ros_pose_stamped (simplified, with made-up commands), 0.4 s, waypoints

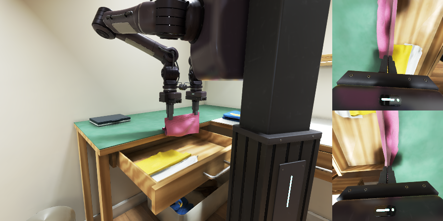R 365 -8 872, 0 0 -100, 91 42 0, 2. L 286 163 872, -1 0 -100, -91 -43 1, 2. Base. Camera -405 365 1031, 95 -25 -17, -26 -97 0
right_pose: {position: {x: 0.3646, y: -0.0077, z: 0.8720}, orientation: {x: 0.537, y: 0.843, z: -0.001, w: 0.002}}
right_gripper: {position: 0.0020}
left_pose: {position: {x: 0.2862, y: 0.1630, z: 0.8723}, orientation: {x: 0.844, y: -0.536, z: -0.002, w: 0.002}}
left_gripper: {position: 0.0020}
base: {forward: 0.0000, left: 0.0000, turn_left: 0.000}

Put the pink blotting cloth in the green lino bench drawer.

right_pose: {position: {x: 0.3025, y: -0.0373, z: 0.7845}, orientation: {x: 0.537, y: 0.843, z: 0.000, w: 0.003}}
right_gripper: {position: 0.0031}
left_pose: {position: {x: 0.2235, y: 0.1339, z: 0.7846}, orientation: {x: 0.844, y: -0.536, z: -0.001, w: 0.002}}
left_gripper: {position: 0.0031}
base: {forward: -0.0001, left: -0.0001, turn_left: 0.000}
